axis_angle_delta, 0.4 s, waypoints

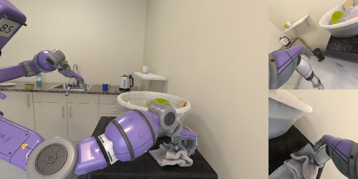R 583 -624 43, 19 -3 -98, 87 -46 18, 9, tips 19 36 123, 21 62 126, 4 59 126, -12 55 120. L 499 -12 172, 0 0 -100, -100 0 0, 96, tips 15 12 123, 23 -106 124, 6 -106 125, -10 -40 66. Camera 82 -749 362, 79 59 -19, 61 -79 7

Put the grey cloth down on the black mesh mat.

right position: 2.3 0.1 -0.4; rotation: -0.49 0.55 -0.68 0.4; gripper: 0.0; thumb: 0.0 2.5 -1.1; index: -0.1 -1.8 -0.7; middle: 0.1 -1.0 -0.4; ring: 0.0 -0.1 0.0
left position: 0.1 -0.1 0.0; rotation: 0.92 0.40 -0.04 0.1; thumb: 0.0 0.0 0.0; index: 0.0 0.0 0.0; middle: 0.0 0.0 0.0; ring: 0.0 0.0 0.0
